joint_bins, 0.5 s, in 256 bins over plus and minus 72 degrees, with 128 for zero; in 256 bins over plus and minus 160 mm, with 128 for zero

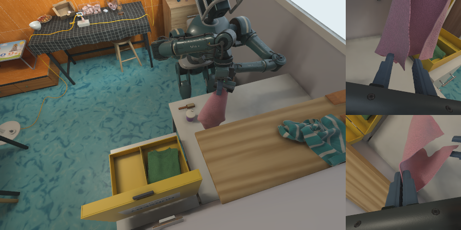R joints 125 29 -91 74 98 -101 164, 541 -174 1189, 36 -5 -93, -81 48 -34, 2. L joints 81 21 -86 119 14 -62 76, 479 -101 1010, 75 -59 -28, -62 -78 -1, 32. Torso joints 317. Base. Camera 901 -470 1730, -49 12 -86, 28 96 -3

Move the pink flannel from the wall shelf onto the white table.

128 128 128 128 128 128 128 0 128 128 128 128 128 128 128 0 128 128 128 128
